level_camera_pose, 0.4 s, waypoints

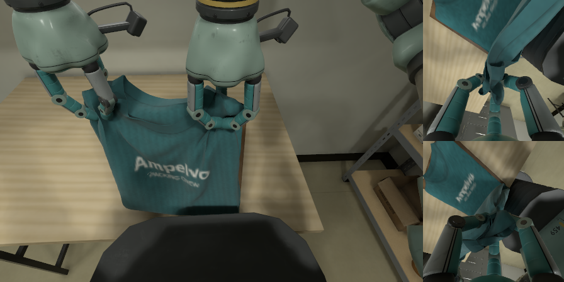R 15 222 226, 0 100 0, -1 0 -100, 2, tips 0 -15 144, 6 5 142, -4 4 141. L -180 222 252, 0 100 0, 82 0 -58, 6, tips 0 10 147, 5 -10 147, -11 -2 147. Base. Head -3 50. Camera 537, 0 77 64, 100 0 0
R504555306500600500499500400002t500500500i500500500m500500500 L455555313500600500582500442006t500500500i500500500m500500500 B500500500 E500500

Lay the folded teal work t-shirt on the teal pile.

R505560315500600500499500400024t500526483i473483475m525484476 L456560321500600500582500442045t500467476i466527462m541519461 E501500
